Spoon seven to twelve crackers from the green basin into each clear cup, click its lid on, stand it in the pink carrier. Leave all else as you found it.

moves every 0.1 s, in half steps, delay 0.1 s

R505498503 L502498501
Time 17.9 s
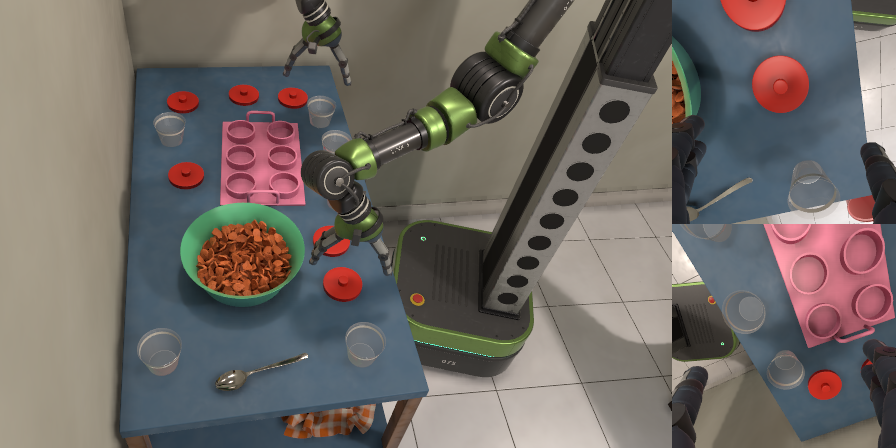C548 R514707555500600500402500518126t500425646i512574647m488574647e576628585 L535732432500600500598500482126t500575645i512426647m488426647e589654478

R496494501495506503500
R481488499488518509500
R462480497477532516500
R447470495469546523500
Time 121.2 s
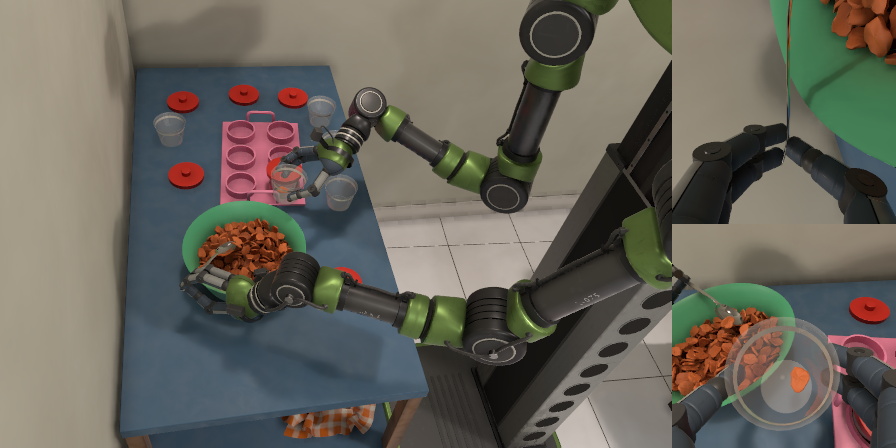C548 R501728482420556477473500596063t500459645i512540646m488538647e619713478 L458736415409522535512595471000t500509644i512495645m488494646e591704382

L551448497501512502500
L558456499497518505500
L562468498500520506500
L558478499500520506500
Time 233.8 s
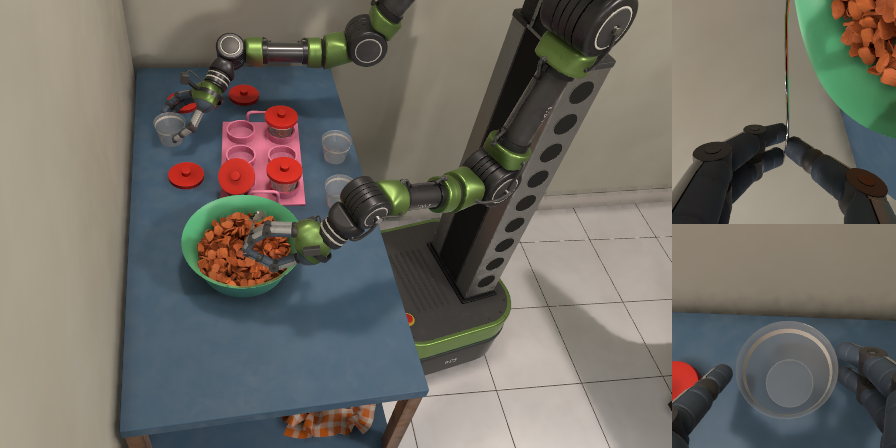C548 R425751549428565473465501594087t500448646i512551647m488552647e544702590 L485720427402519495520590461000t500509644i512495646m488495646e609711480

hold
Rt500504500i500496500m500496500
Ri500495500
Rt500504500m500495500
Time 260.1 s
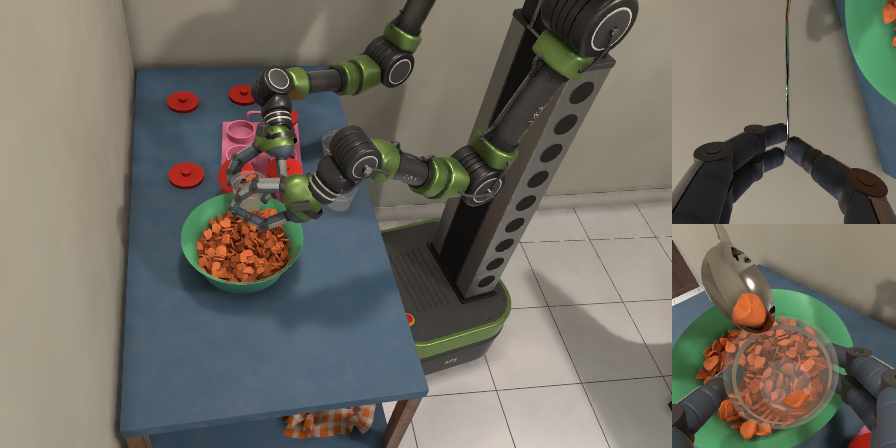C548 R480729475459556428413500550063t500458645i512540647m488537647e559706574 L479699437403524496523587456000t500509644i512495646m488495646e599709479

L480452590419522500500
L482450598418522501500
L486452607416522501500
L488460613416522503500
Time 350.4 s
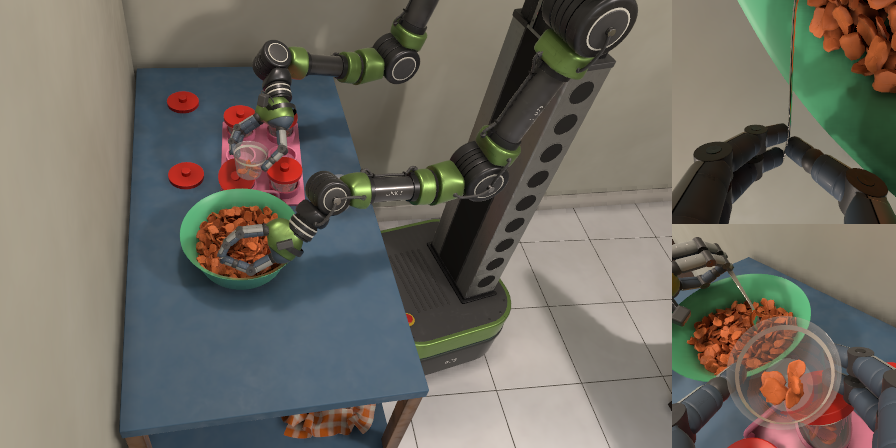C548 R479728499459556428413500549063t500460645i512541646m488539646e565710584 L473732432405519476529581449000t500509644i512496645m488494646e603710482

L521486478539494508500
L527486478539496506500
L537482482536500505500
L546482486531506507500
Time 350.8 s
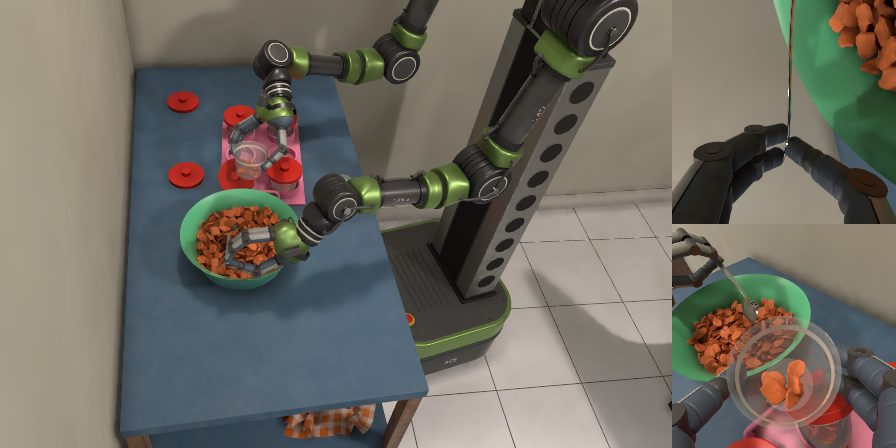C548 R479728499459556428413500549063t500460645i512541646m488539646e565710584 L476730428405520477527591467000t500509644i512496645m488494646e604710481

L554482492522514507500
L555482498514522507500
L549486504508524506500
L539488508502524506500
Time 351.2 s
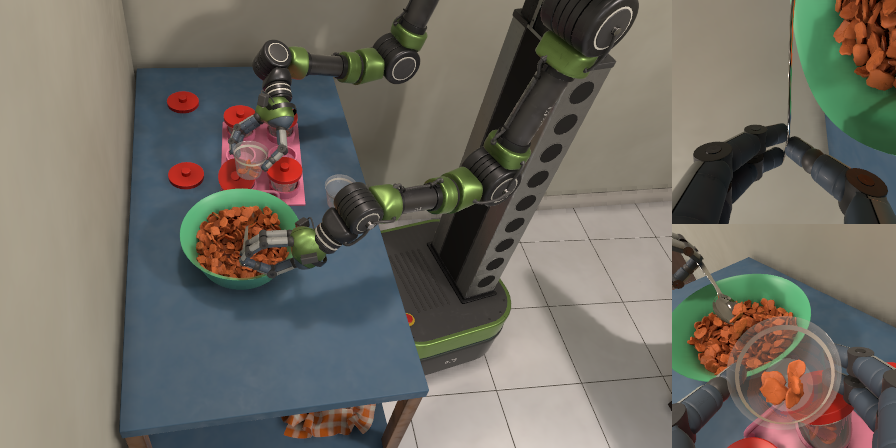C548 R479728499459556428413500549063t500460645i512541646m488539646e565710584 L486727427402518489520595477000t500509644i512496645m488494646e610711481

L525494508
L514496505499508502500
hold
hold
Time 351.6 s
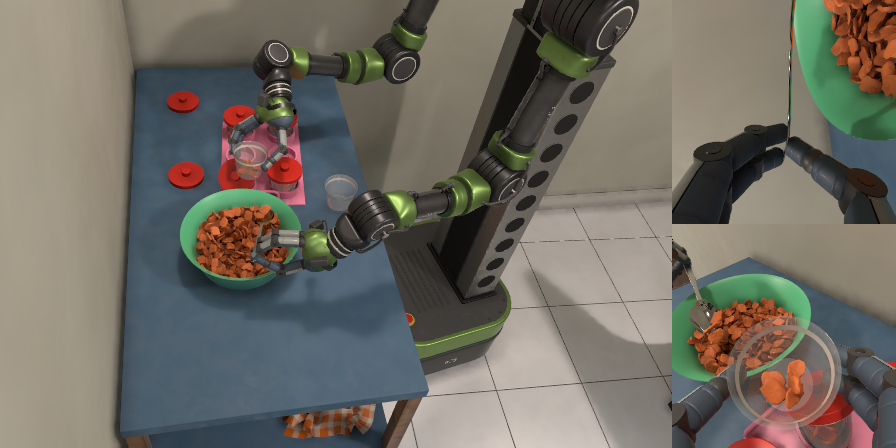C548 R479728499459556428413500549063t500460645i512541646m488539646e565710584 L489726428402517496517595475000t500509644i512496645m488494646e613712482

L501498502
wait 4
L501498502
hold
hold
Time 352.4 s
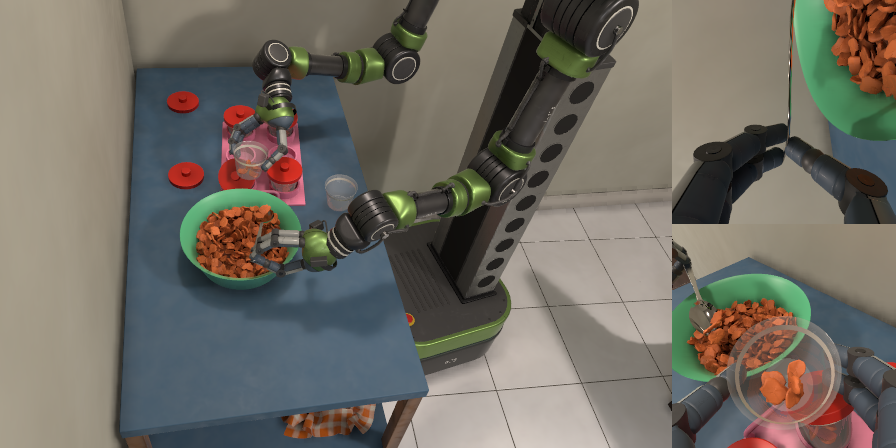C548 R479728499459556428413500549063t500460645i512541646m488539646e565710584 L489726429401517496517595475000t500509644i512496645m488494646e613712482

L493478498502500499500
R501500498 L486456493503498497500
R502500477 L472428487504496493500
R501502450 L465412486506496490500
R500502421 L461400494504496491500
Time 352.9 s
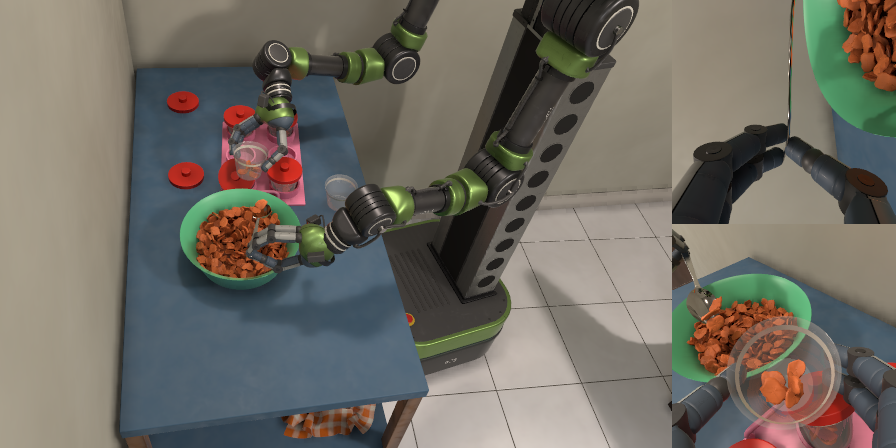C548 R479728498459556428413500549063t500460645i512541646m488539646e564710583 L486721428402518495519595477000t500509644i512496645m488494646e609711480

R502502404 L461402510502496491500
R501500409 L470420543492500494500
R503500425 L480442573481504497500i500521488
R503500456 L483456587463510499500
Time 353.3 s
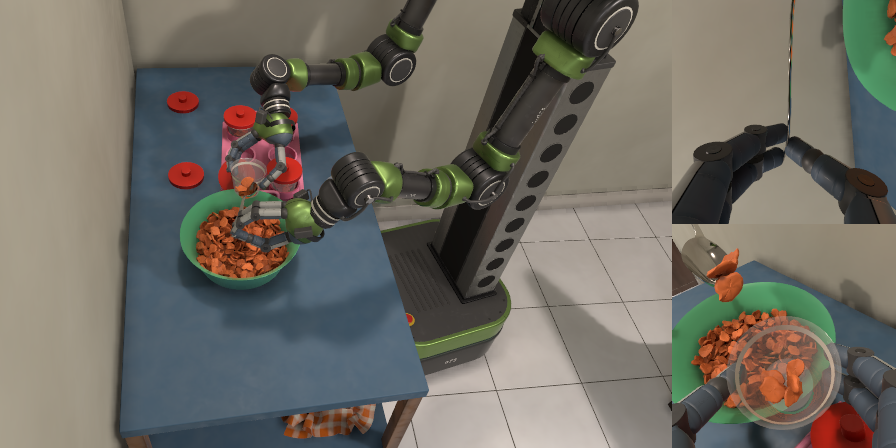C548 R479729484459556428413500549063t500460645i512541646m488539646e560708577 L480705428403524493525594478000t500509644i512496645m488494646e599708475

R503498481 L483458587447514501500
L478458582432518501500
L478458584424520501500
L478452590418522501500
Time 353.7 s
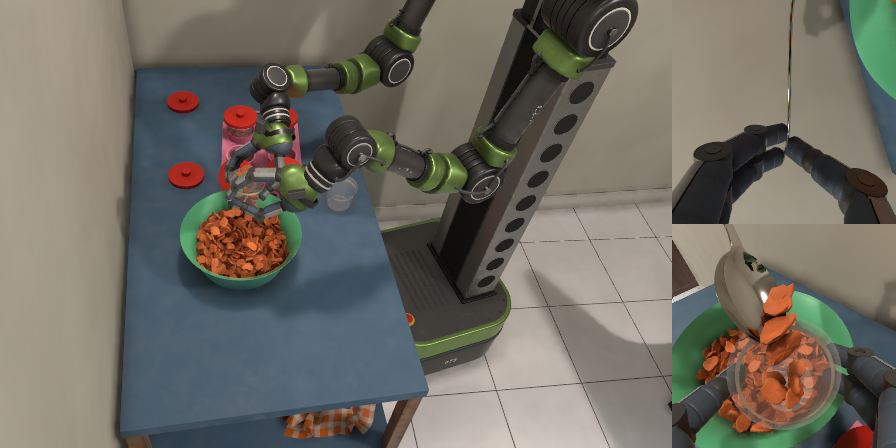C548 R479729478459556428413500549063t500460645i512541646m488539646e559706575 L476698442403523494523585452000t500509644i512496645m488494646e599709481

L480448598416524501500
L485450607414524502500
L488458615414524502500
L492470614418522501500m500524485
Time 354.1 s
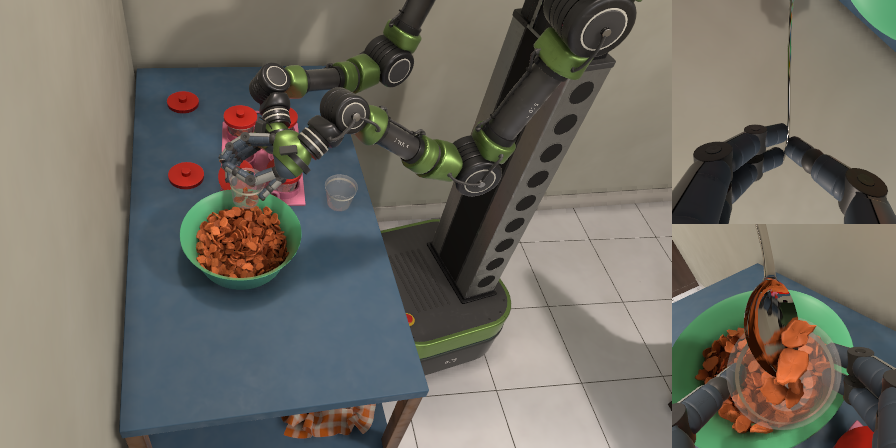C548 R479729478459556428413500549063t500460645i512541646m488539646e559706575 L472690458402521497514552416000t500509644i512496645m488494646e600709487

L495478609424520501500
Rt500510499 L498488587438516502500
L501496566455512501500
L502498539474508503500
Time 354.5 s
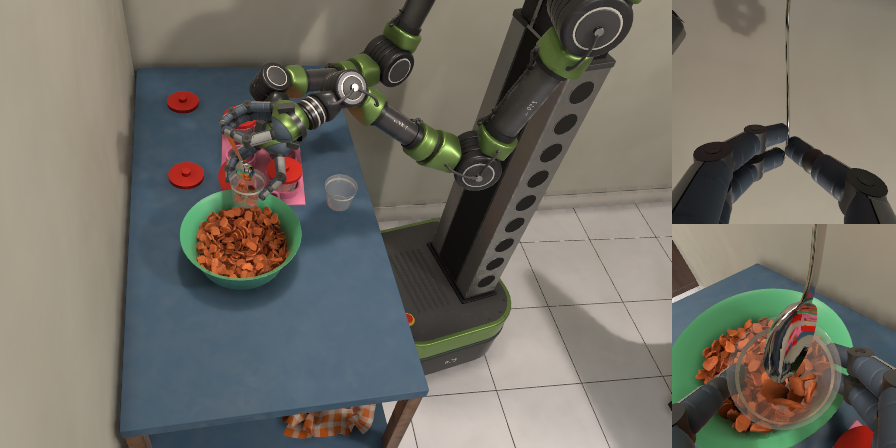C548 R479729478459556428413500549063t500460645i512541646m488539646e559706575 L471686476402520499503509400000t500509644i512496646m488495645e603710492

L504496514490504503500
L502476483511498501500
R503498503 L502452452529492501500
R510498522 L502436404549486500500
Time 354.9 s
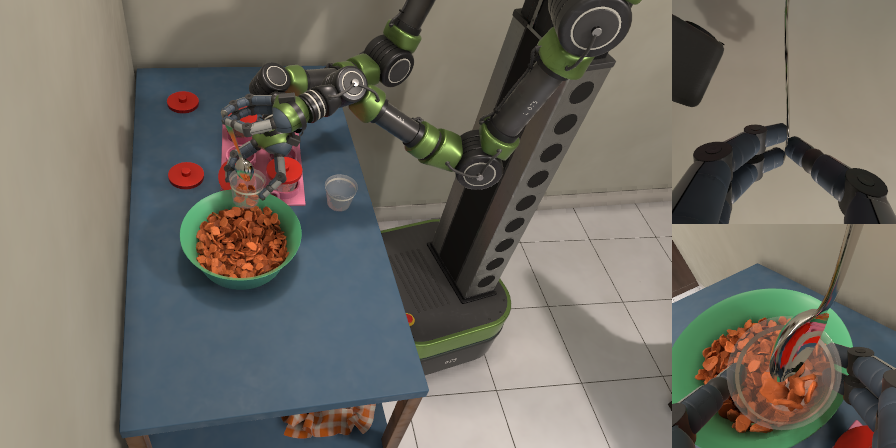C548 R479729478459556428413500549063t500460645i512541646m488539646e559706575 L471685480402520500500499400000t500509644i512495646m488495645e604711492

R517496543 L507440360564482500500
R525496566 L514484323576480499500
R528494577 L522538313581480500500
R528494575 L535602340585480503500
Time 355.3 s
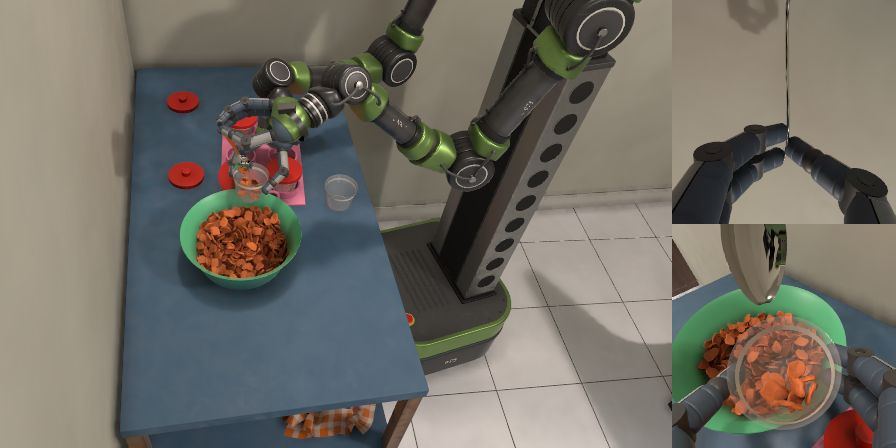C548 R481729484459556428413500549063t500460645i512541646m488539646e562708578 L471677460402520497509532406000t500509644i512495646m488495645e596708487

R525494564 L544644383586478505500
R517496541 L549670427586478505500
L550670452580480504500
L542644470565484504500
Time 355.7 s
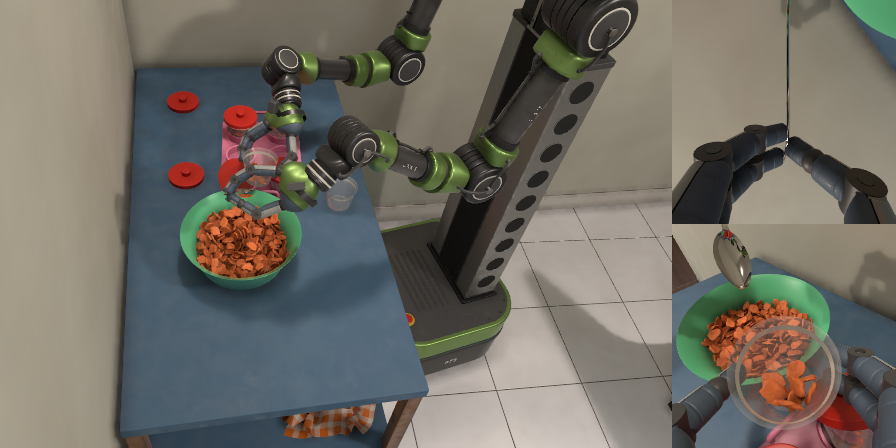C548 R485728495459556428413500549063t500460645i512541646m488539646e568711584 L477697437402519496517573434000t500509644i512496646m488495645e602710481

L532610481546488502500
L519564493527494501500
hold
L504506501
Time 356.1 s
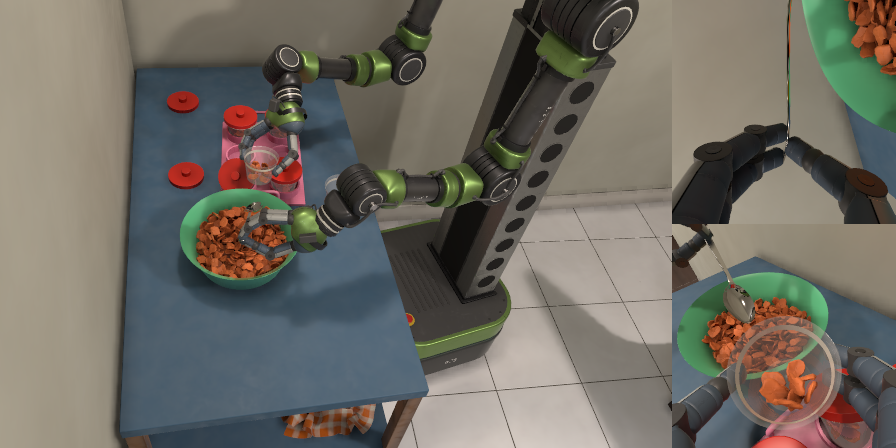C548 R485728496459556428413500549063t500460645i512541646m488539646e569711584 L483719432402518494519591463000t500509644i512496646m488495645e610711482

hold
hold
R486484516501506498500 L501498502
R467470531503510497500
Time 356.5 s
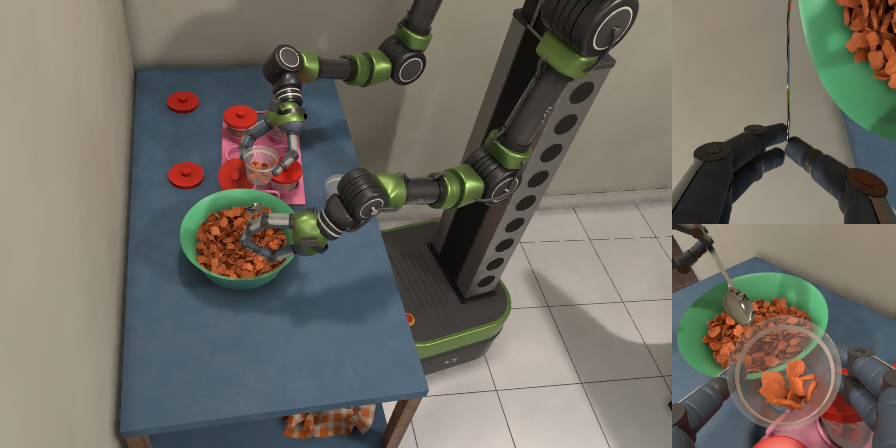C548 R485728496459556428413500549063t500460645i512541646m488539646e569711584 L484720432402518494519591463000t500509644i512496646m488495645e610711482

R438456557507520494500
R417454579509526494500
R398468599509532494500
R387488612509534494500 Lt500475485i500521488m500523486
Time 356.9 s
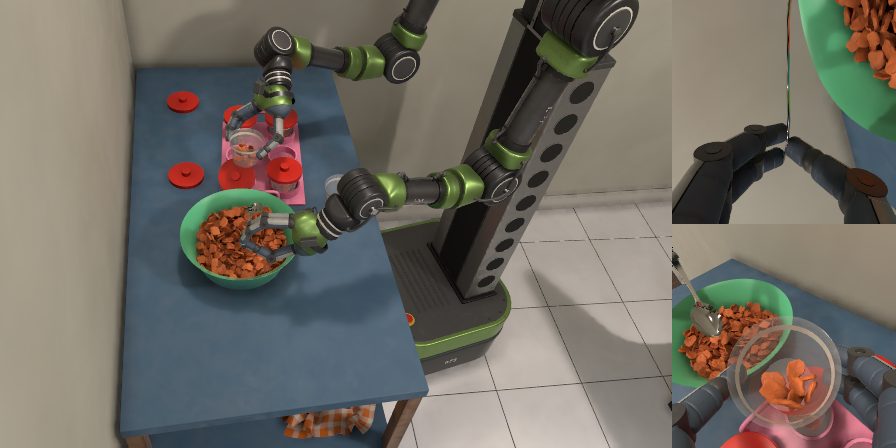C548 R474722505453560435419501559063t500460645i512541646m488539646e565710584 L483720432402518494519591463000t500509644i512496646m488495645e610711482

R382514619507534494500
R383528621505532495500
R385542623503530497500
R389548622502528499500
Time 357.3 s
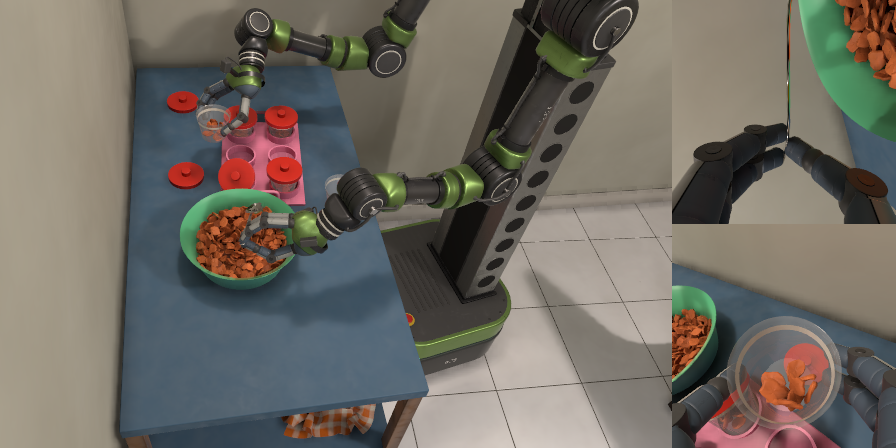C548 R454724525444564447432501573063t500460645i512541646m488539646e556707586 L483720433402518494519591463000t500509644i512496646m488495645e610711482

R391554621502526501500
R394560618502526501500
R403572610502522501500
R417582596500518500500
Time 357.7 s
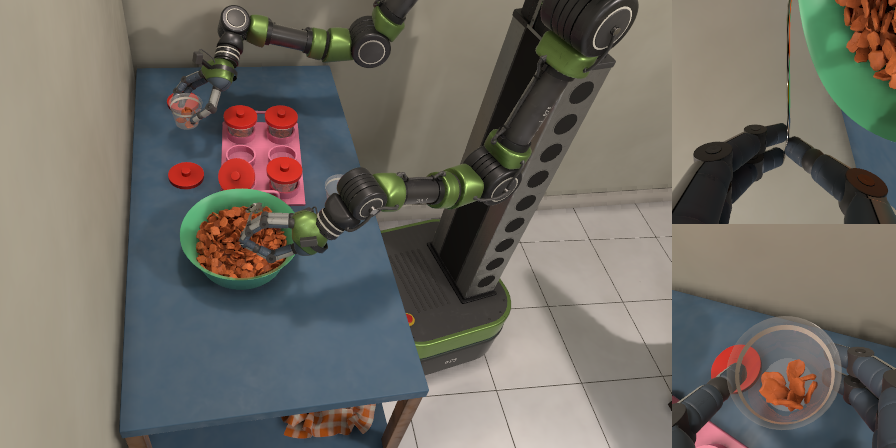C548 R434734545437564456443501582063t500460645i512541646m488539646e547704590 L483720433402518494519591463000t500509644i512496646m488495645e610711482

R445588566500512500500
R472588536
R493574514
R501552504t500507500i500494500m500494500
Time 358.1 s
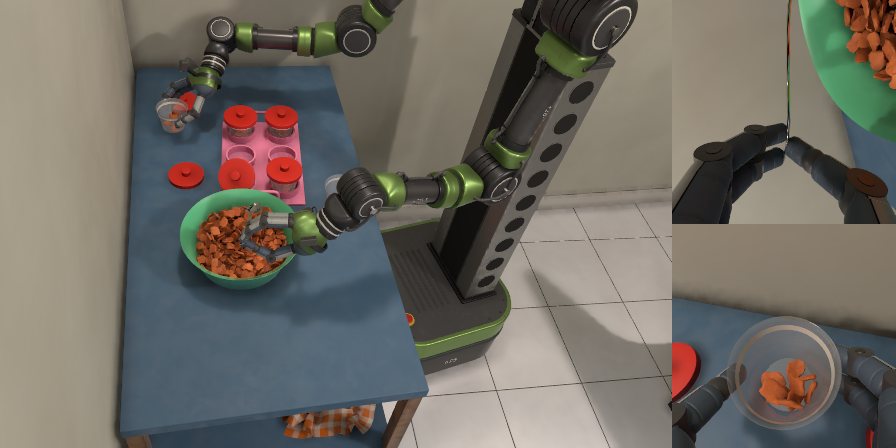C548 R425749556434564460449501586063t500460645i512541646m488539646e538699594 L483720433402518494519591463000t500509644i512496646m488495645e610711482

R502528499t500502500i500498500m500498500
Rt500499500i500501500m500501500
Rt500498500i500502500m500502500
Rt500497500i500503500m500503500
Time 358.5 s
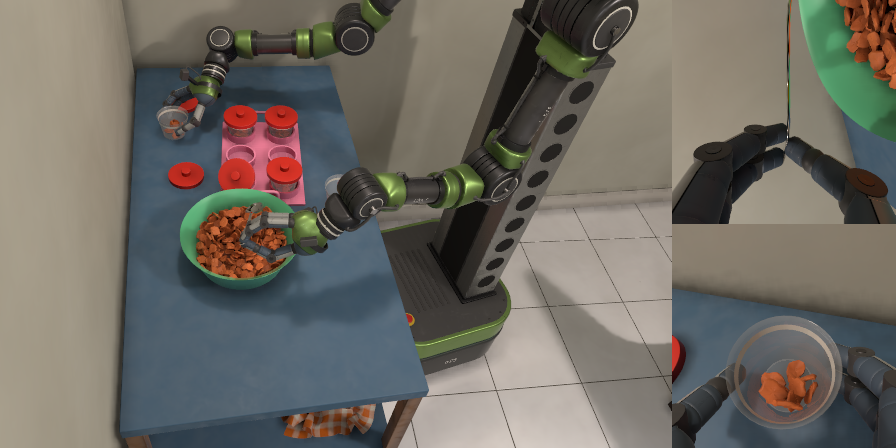C548 R425754556434564461449500586065t500459645i512542647m488540646e537698594 L483720433402518494519591463000t500509644i512496646m488495645e610711482

Rt500496500i500504500m500504500
Rt500488500i500512500m500512500
Rt500487500m500513500
Rm500511500
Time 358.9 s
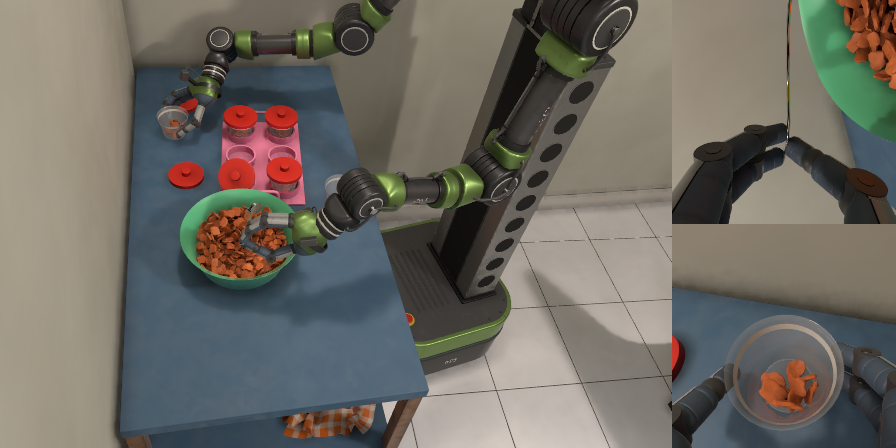C548 R424754556434564461449500586085t500449646i512552647m488549647e537698594 L483720433402518494519591463000t500509644i512496646m488495645e610711482

hold
hold
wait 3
R509474504
R517448510500502500500
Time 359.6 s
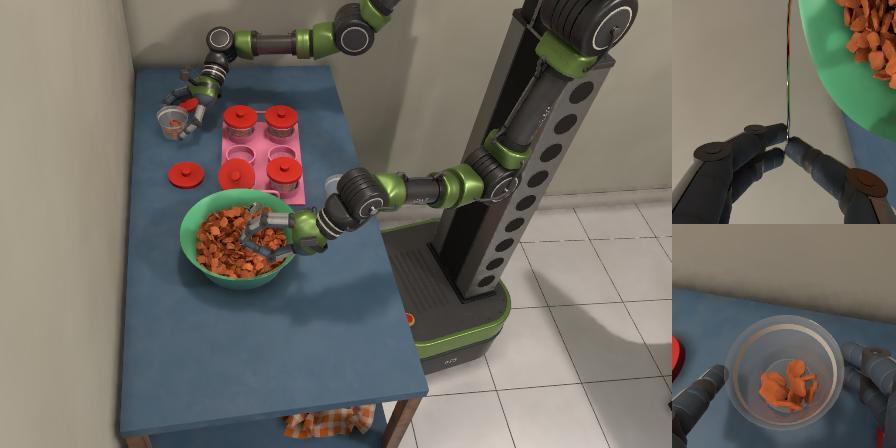C548 R424754556434564461449500586094t500444645i512555647m488555647e537698594 L483720433402518494519591463000t500509644i512496646m488495645e610711482

R527416516499504498500
R531402523499510490500t500505500i500496500m500496500
R522418529499524473500t500512500i500488500m500488500
R508448537497540457500t500512500m500488500
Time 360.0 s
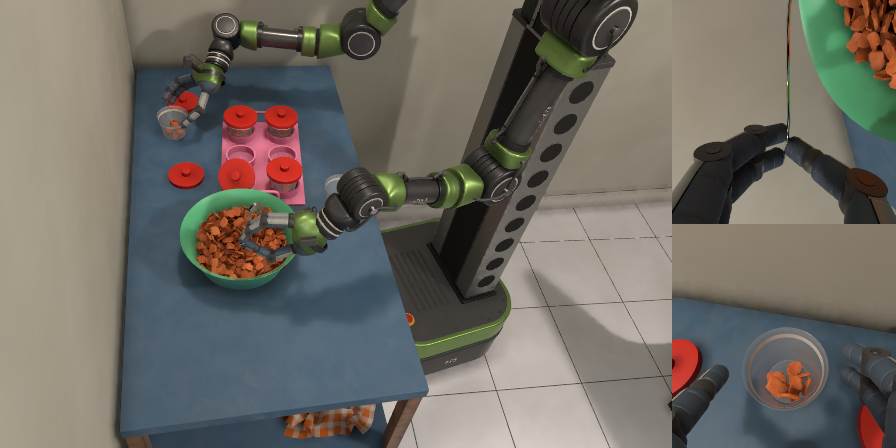C548 R428741559435566463452502588090t500446645i512553647m488553646e543702595 L483719433402518494519591463000t500509644i512496646m488495645e610711482

R495480543494554446500t500512500i500488500m500488500
R487494547494560444500t500512500i500488500m500488500
R488502549494564444500t500512500i500488500m500488500
R486502551494566446500t500512500i500488500m500488500
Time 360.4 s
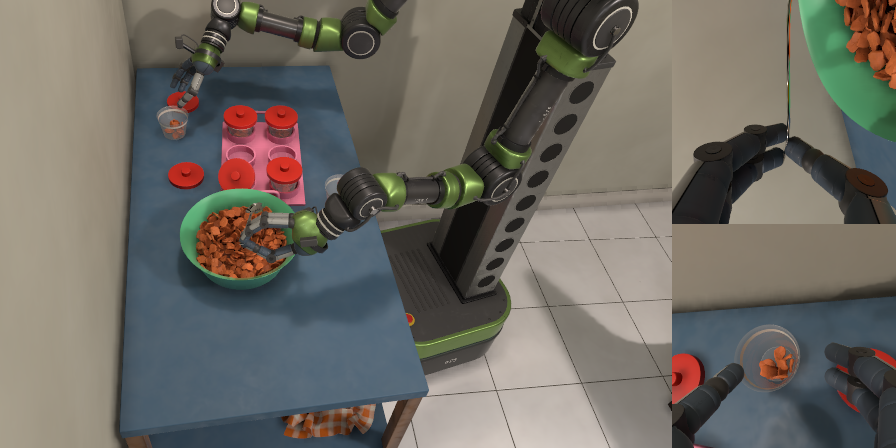C548 R428737565447581477478513597064t500459645i512541647m488540647e540700595 L483720433402518494519591463000t500509644i512496646m488495645e610711482

R488506551493568448500t500502500i500498500m500498500
R488508551492570453500t500506499i500495499m500495499
R489510552492570454500t500501500i500499500m500499500
R489514552495572456500t500505499i500496499m500496499
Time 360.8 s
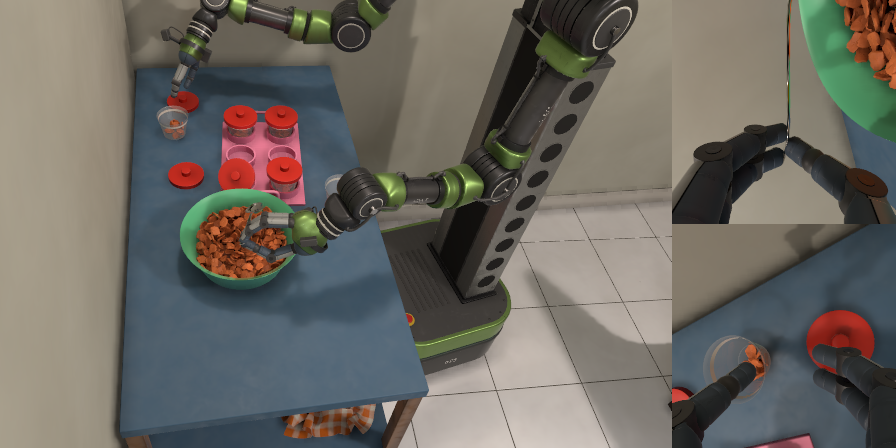C548 R426739574468594490521517596047t500468645i512532647m488532646e534696595 L483720433402518494519591463000t500509644i512496646m488495645e610711482

R489516552498572459500t500501500i500498500m500498500
R490520550501568463500t500502500
R494518541503558470500t500505499i500496500m500497500
R498514532503544479500t500501500i500499500m500500501
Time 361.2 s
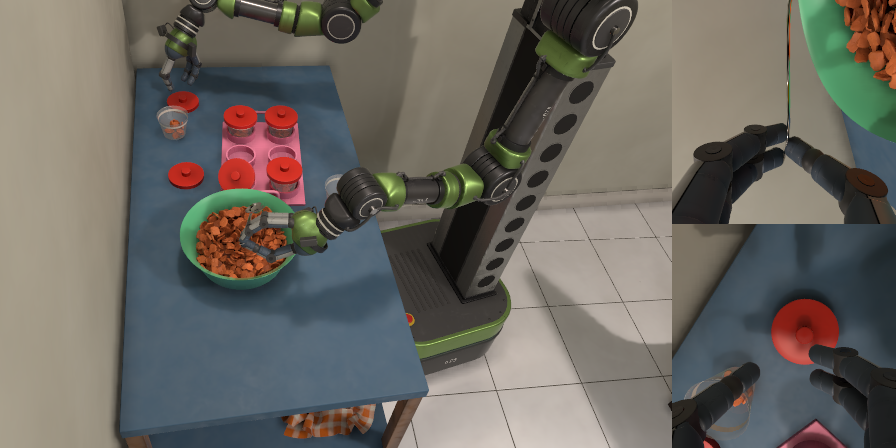C548 R424742583490599497561508578041t500471645i512529646m488529646e527691596 L483720433402518494519591463000t500509644i512496646m488495645e610711482

R501506518503526487500t500504500i500497500m500497500
Rt500497501i500501500m500500501
R501498502
Rm500501500
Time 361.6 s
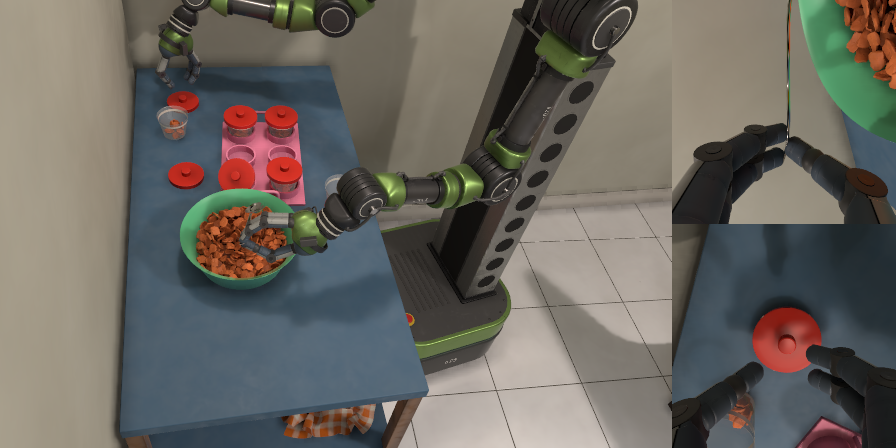C548 R423744588500600499576500565036t500474645i512527646m488527646e524688596 L483720433402518494519591463000t500509644i512496646m488495645e610711482

hold
hold
R502514501
R504530501
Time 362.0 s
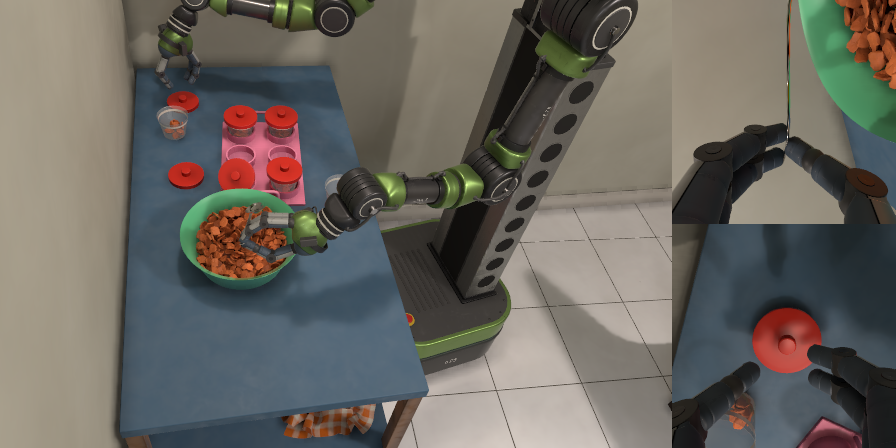C548 R423745588500600500576500565040t500471645i512528646m488528647e523687596 L483720433402518494519591463000t500509644i512496646m488495645e610711482

R504550501
R504558499
R502556499
R502546499
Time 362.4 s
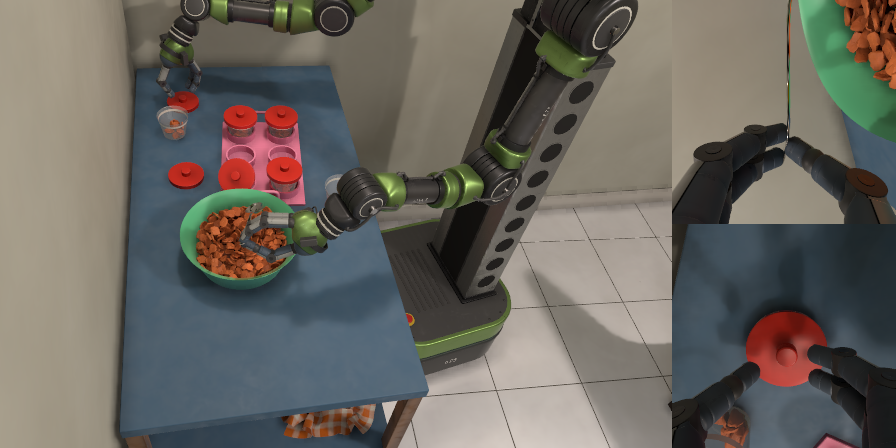C548 R423754588501600500576500565040t500471645i512528646m488528647e523687596 L483720433402518494519591463000t500509644i512496646m488495645e610711482

R502528501
hold
hold
Rt500504500i500497500m500496500
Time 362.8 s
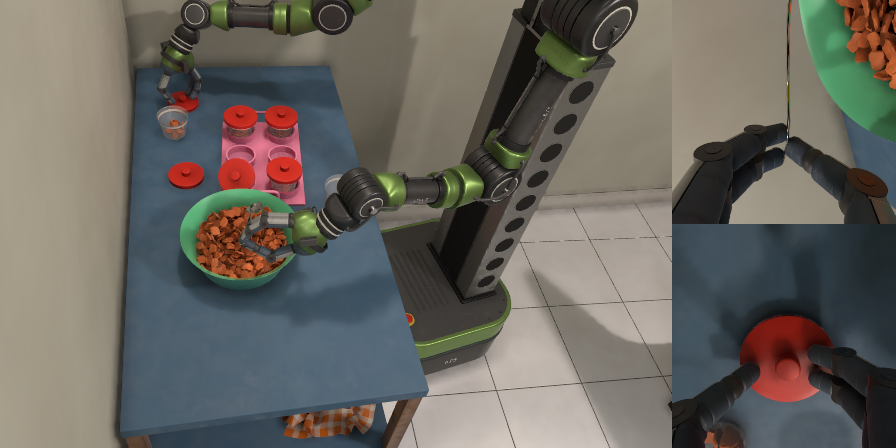C548 R423757588500600500576500565040t500471645i512528646m488528646e522686597 L483719433402518494519591463000t500509644i512496646m488495645e610711482

Rt500505500i500496500
Rm500495500
Rt500505500i500496500m500495500
Rt500505500i500496500
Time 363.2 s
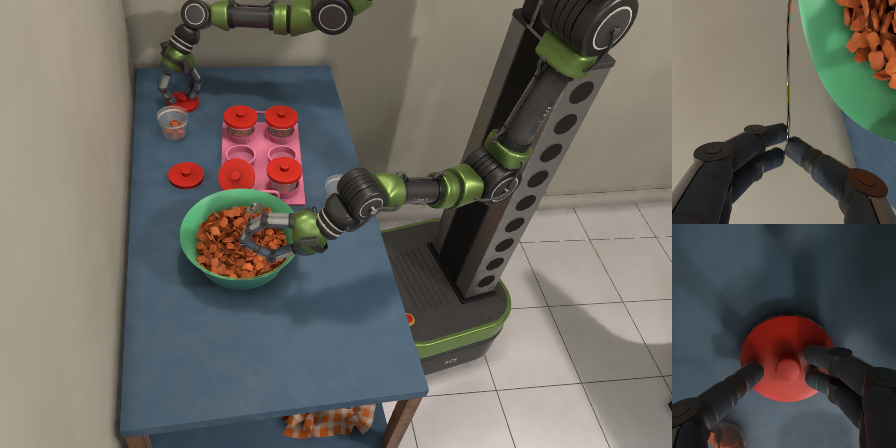C548 R423757588500600500576500565033t500474645i512525646m488524646e522686597 L483720433402518494519591463000t500509644i512496646m488495645e610711482

Rm500496500
Rt500505500i500496500m500496500
Rt500505500i500496500m500496500
Rt500505500m500499500
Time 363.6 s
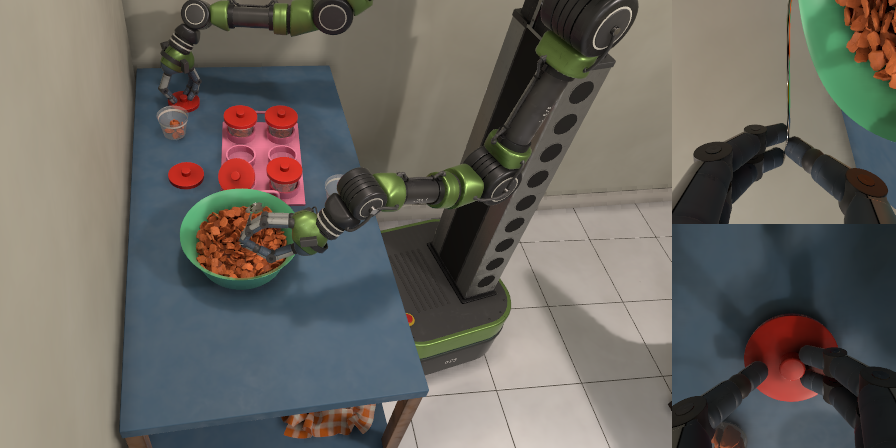C548 R423757588500600500576501565025t500478645i512521646m488520646e522686597 L483720433402518494519591463000t500509644i512496646m488495645e610711482

Rt500505500i500501500m500501500
Rt500505500
Rt500505500
Rt500505500
Rt500505500
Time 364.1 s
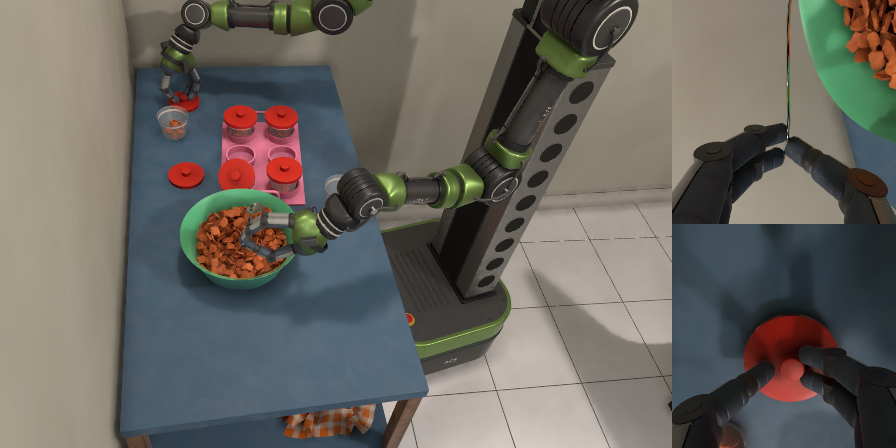C548 R423757588500600500576500565020t500484646i512521646m488521647e522686597 L483720433402518494519591463000t500509644i512496646m488495645e610711482

Rt500505500
Rt500505500
Rt500505500
Rt500501500m500499500
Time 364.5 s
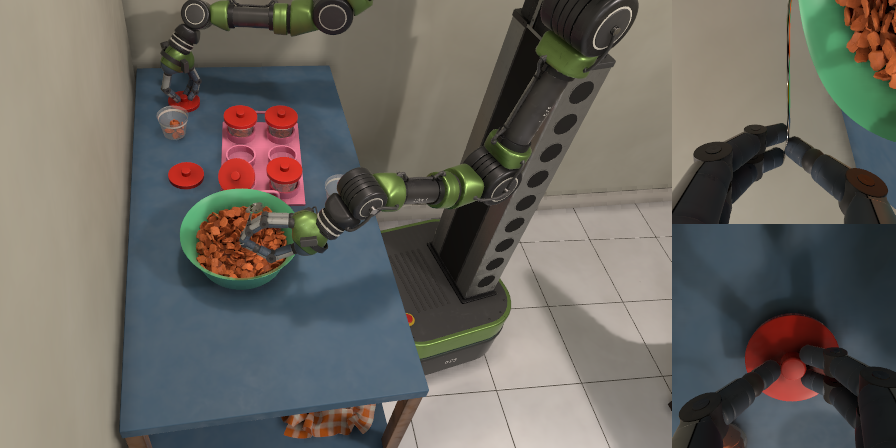C548 R423757588500600500576500565015t500489645i512522646m488522647e522686597 L483720433402518494519591463000t500509644i512496646m488495645e610711482

Rt500510495i500490497m500489497
Rt500520488i500480493m500480493
Rt500527482i500475490m500474489
Rm500476490
